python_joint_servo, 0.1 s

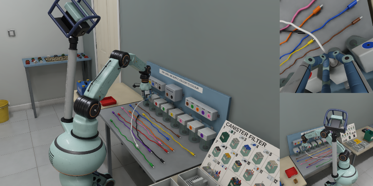R joints -27 37 76 -7 56 7, 522 269 112, 5 0 -100, 91 40 5, 0, tips 0 -2 146, 10 7 146, -6 2 141. Torso joints 215. Base. Camera -397 -1257 871, 46 81 -37, 87 -49 0
arm.servo_j([-0.472, 0.644, 1.323, -0.120, 0.972, 0.115])
arm.gripper.move(0.000)
arm.move_thumb(0.000, -0.002, 0.146)
arm.move_index(0.010, 0.007, 0.146)
arm.move_middle(-0.006, 0.002, 0.141)
torso.move(0.215)
base.move(0.000, 0.000, 0.000)

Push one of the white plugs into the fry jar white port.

arm.servo_j([-0.463, 0.668, 1.274, -0.118, 0.989, 0.108])
arm.gripper.move(0.056)
arm.move_thumb(0.000, 0.036, 0.109)
arm.move_index(-0.032, -0.019, 0.093)
arm.move_middle(0.029, -0.017, 0.100)
